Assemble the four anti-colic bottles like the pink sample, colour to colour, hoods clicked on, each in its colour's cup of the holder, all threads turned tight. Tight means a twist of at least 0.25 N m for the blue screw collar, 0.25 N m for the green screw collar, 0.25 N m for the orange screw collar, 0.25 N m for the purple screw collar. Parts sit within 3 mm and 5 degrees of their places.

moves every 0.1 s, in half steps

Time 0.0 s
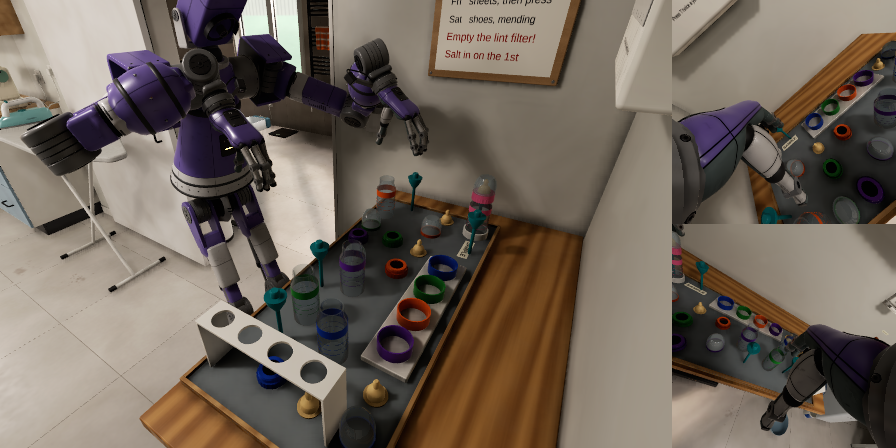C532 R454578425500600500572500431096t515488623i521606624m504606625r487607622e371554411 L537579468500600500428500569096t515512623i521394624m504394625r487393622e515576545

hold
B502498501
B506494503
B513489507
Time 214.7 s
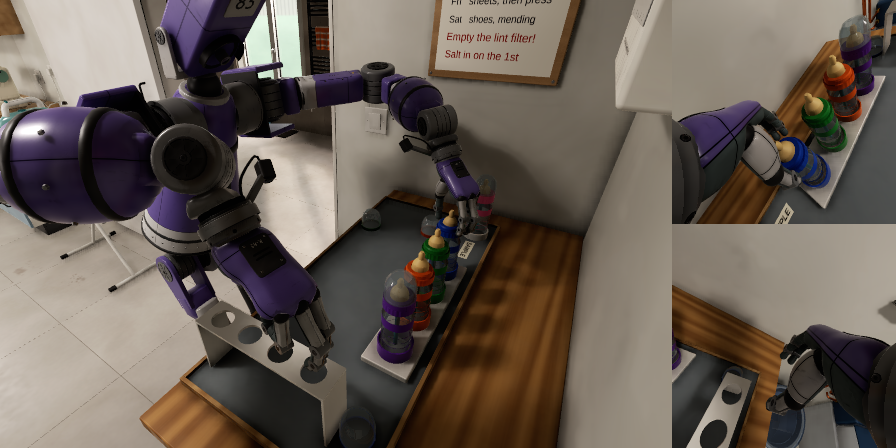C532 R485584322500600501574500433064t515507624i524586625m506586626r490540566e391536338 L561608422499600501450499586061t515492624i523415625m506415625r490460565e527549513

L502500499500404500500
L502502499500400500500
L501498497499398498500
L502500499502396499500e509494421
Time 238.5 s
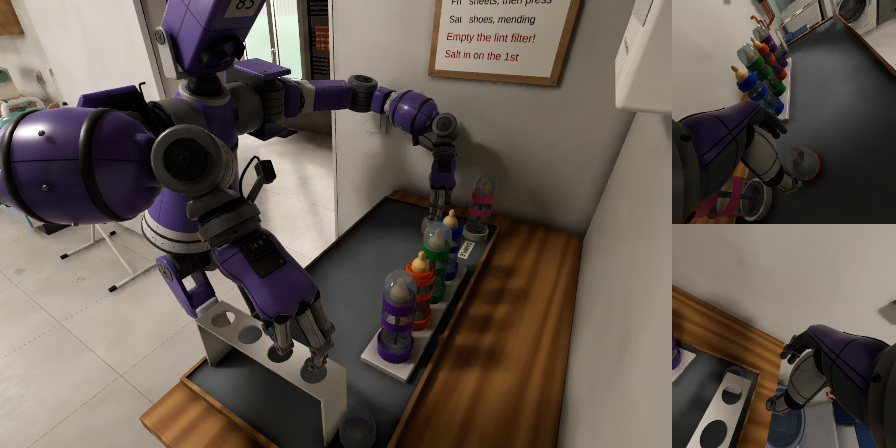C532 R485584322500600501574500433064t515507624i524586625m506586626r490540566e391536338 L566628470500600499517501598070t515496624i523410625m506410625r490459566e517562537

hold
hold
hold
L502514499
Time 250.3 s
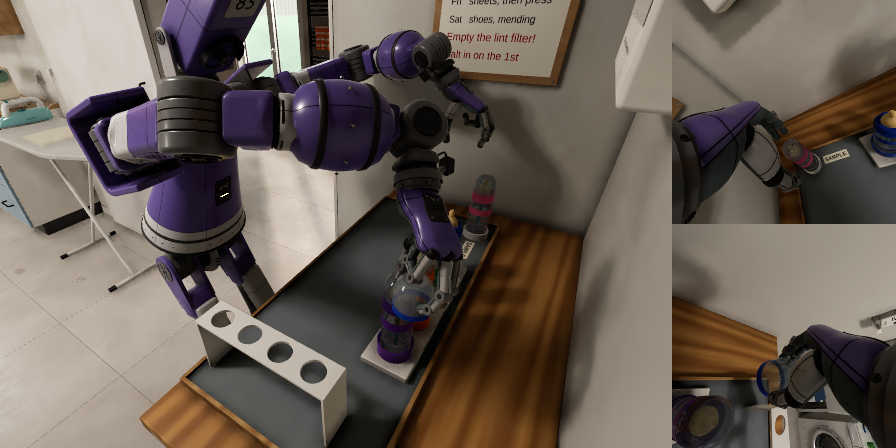C532 R527587346469594484545500411049t515516624i524580625m506579625r489543556e455532363 L578576468500600500408500538065t515493624i524413625m506413626r490459566e514541539

R587490599500446500500e537496550
R581494605500446500500e537500550
R573494607502448499500e532502546
R565492613502448499500e526500545
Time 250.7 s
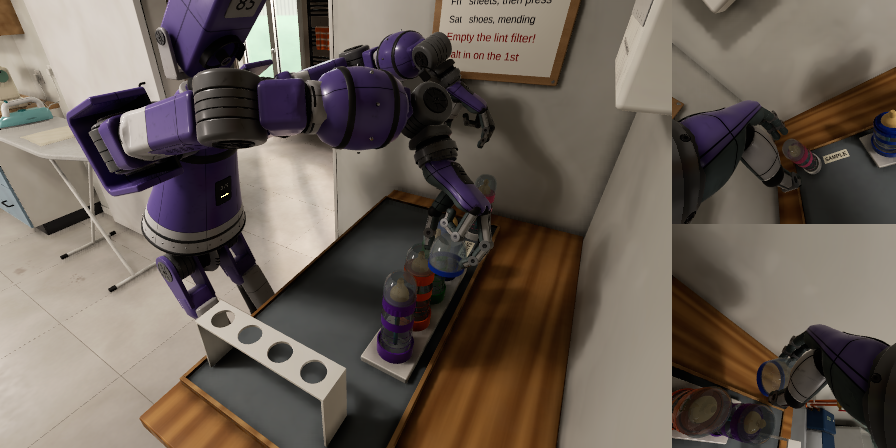C532 R544585368477594474575500434049t515516624i524580625m506579625r489543556e463532374 L578576468500600500408500538065t515493624i524413625m506413626r490459566e514541539

R558492617502448499500e527500547
R549492618499450498500e525512539
R544496621500452500500e526536533
R538492623502456499500e530548536
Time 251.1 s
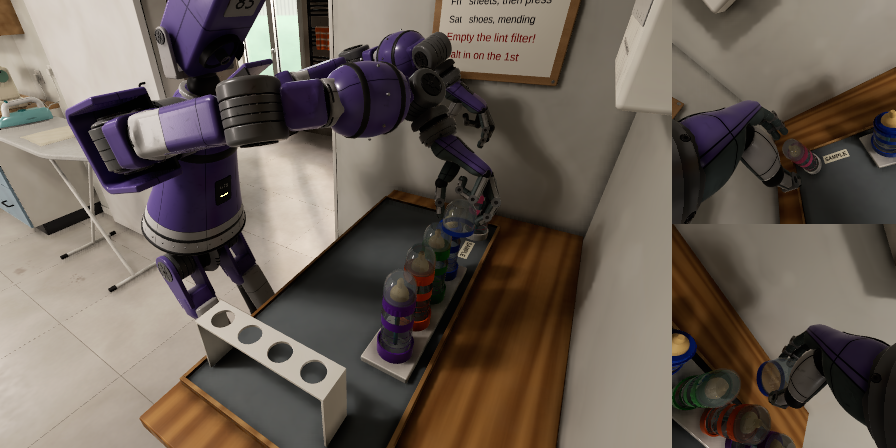C532 R555584393487594468594500465049t515516624i524580625m506579625r489543556e469535383 L578576468500600500408500538065t515493624i524413625m506413626r490459566e514541539

R532496624502458499500e527544542
R528506622500462500500
R525522614499466498500
R519552590500474500500
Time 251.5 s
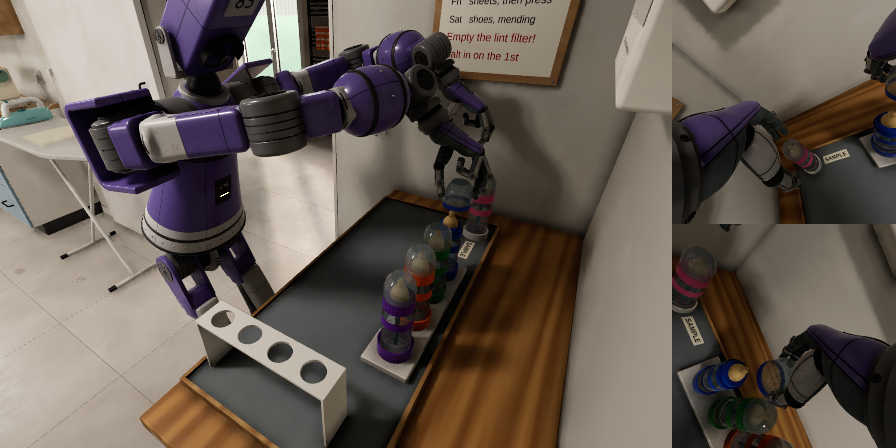C532 R561586417497594465600500490049t515516624i524580625m506579625r489543556e474542394 L578576468500600500408500538065t515493624i524413625m506413626r490459566e514541539

R512576556502484499500
R505574523
R502558506e503542498
R500530500e502530496
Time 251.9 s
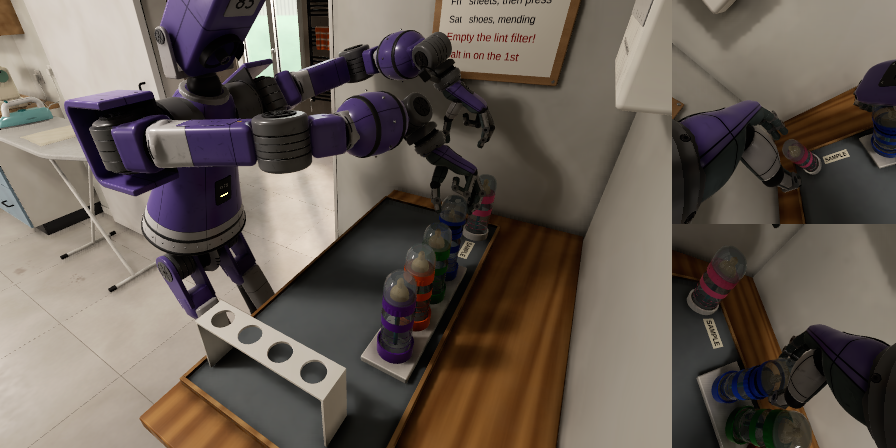C532 R562600422498594466600500495049t515516624i524580625m506579625r489543556e476551397 L578576468500600500408500538065t515493624i524413625m506413626r490459566e514541539

R500512500500498500500
R500500500
hold
Rt504533491i498482497m499483495
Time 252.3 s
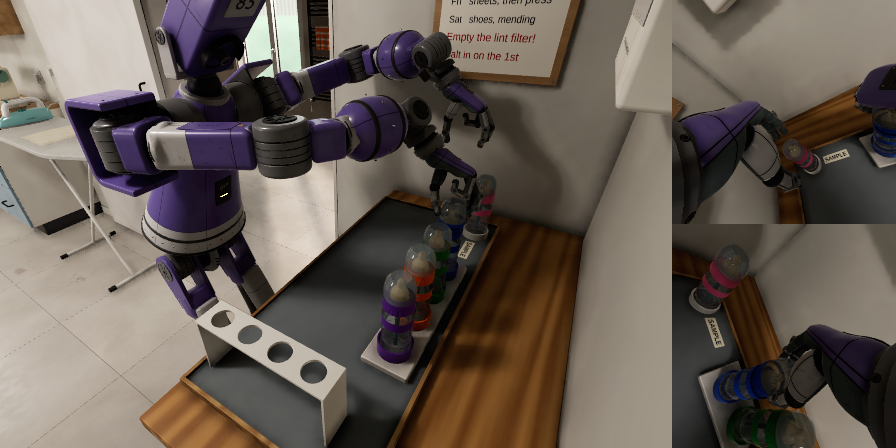C532 R562600422499594466600500496049t515516624i524580625m506579625r489543556e476553396 L578576468500600500408500538065t515493624i524413625m506413626r490459566e514541539

R498500497t504536490i498480497m499482495
R496500498499500503500t504537489m500481495
R496502498
R500504500501500502500i498480496m500482495
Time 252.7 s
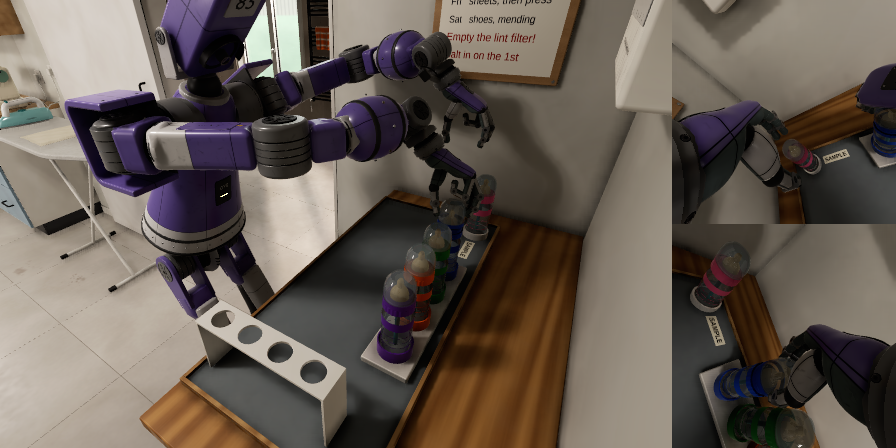C532 R561601421497594466600501496049t516516625i524580626m506579625r489543556e476553396 L578576468500600500408500538065t515493624i524413625m506413626r490459566e514541539

R500510500
R500512500
R500514500t503536489
R500514500t502535490i498481497m500483495
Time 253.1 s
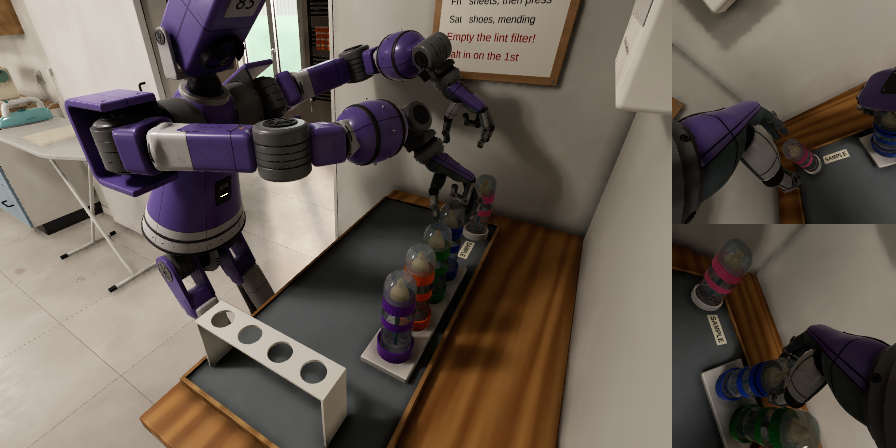C532 R561603421497594466600501496049t516516625i524580625m506579625r489543556e476554396 L578576468500600500408500538065t515493624i524413625m506413626r490459566e514541539

R500520500
R500526500
R500532500t503534491i498482497
R499538498
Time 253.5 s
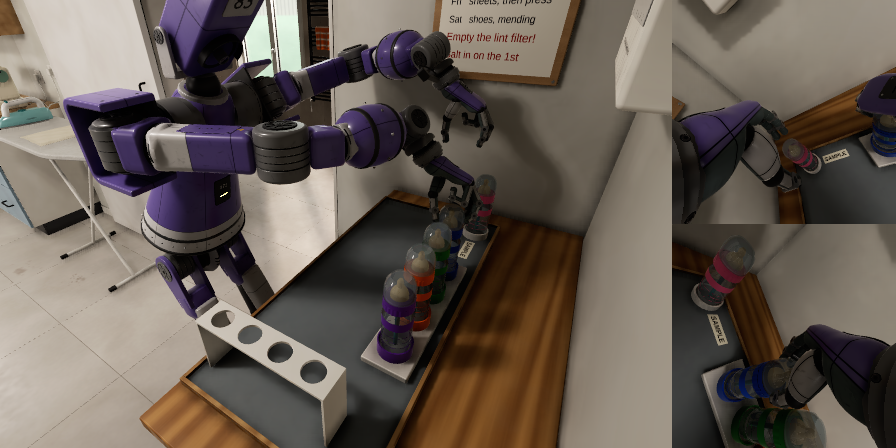C532 R561605422498594466600500496049t514515624i523580625m506579625r489543556e476555396 L577576468500600500408500538065t515493624i524413625m506413626r490459566e514541539

R499538498t504536490i499482497m500482495
R500536496t505537489i499482497
hold
hold
hold
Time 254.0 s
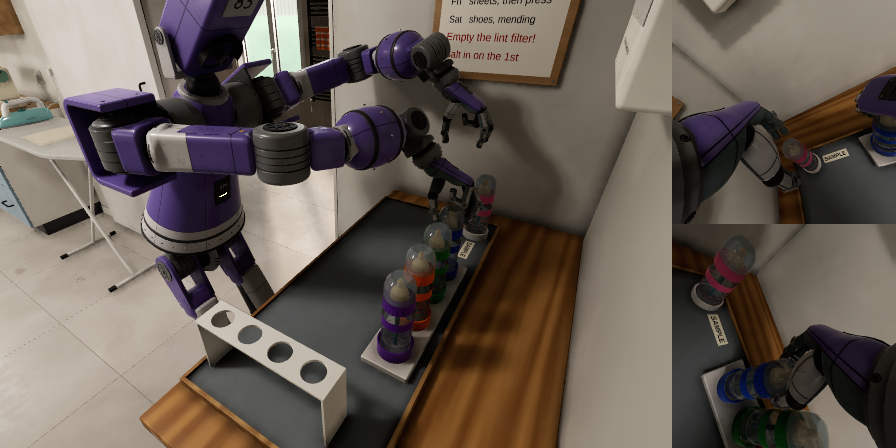C532 R562606422499594466600499496049t512515624i523578625m505578624r489543556e476556396 L577576468500600500408500538065t515493624i524413625m506413626r490459566e514541539

R498522497t503520497i500491499m501491499
R498514497t501500500i500500501m500499500
R500506496t500499500i500501500m500501500
R500500496t500498500i500501500m500501500
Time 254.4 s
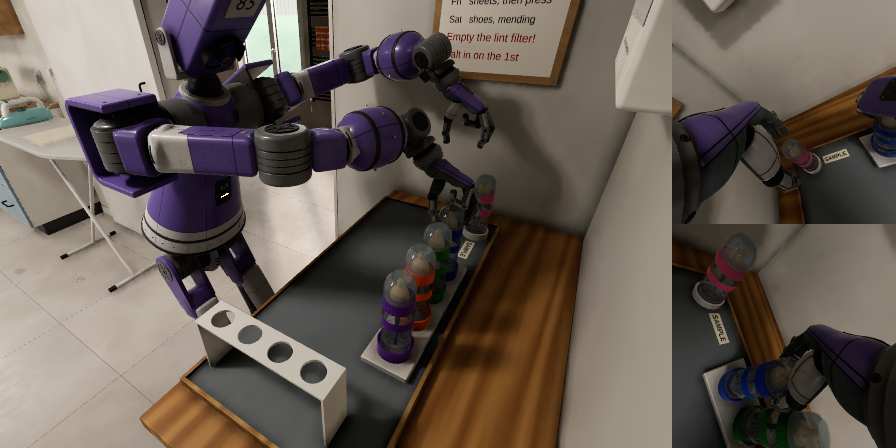C532 R562606422497594466600501496053t512512624i523580625m505580624r489543556e476556396 L578577468500600500408500538065t515493624i524413625m506413626r490459566e514542539

R499494498t500499500i500502500m500502500
Rt500498500i500502500m500502500
Rt502492500i500507500m500508500r500499504
R500496500t502494500m501507501r500499505
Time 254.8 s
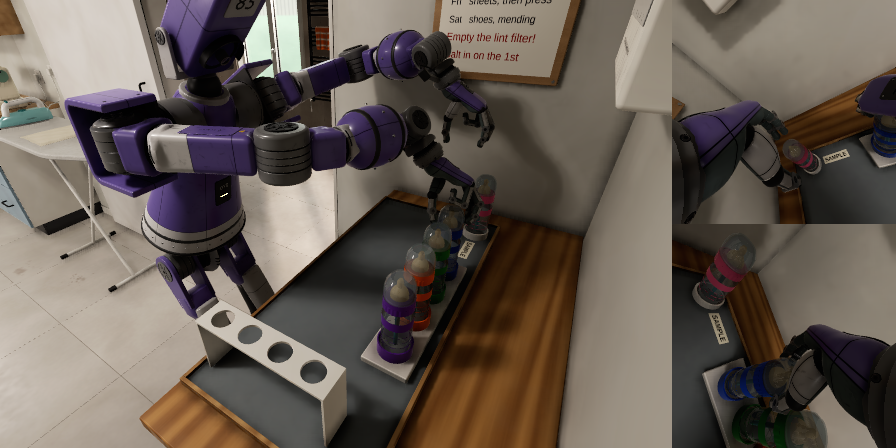C532 R561605422497594466600501496062t512508624i523585625m505585624r490542558e476556396 L578576468500600500408500538065t515493624i524413625m506413626r490459566e514541539

R500480500t503496500m501505501r500499505
R499460498i501502500r500499505
R497434495t501494500i501506500m501506500r500499505e498458497
R488420489t501489500i501512500m500511500
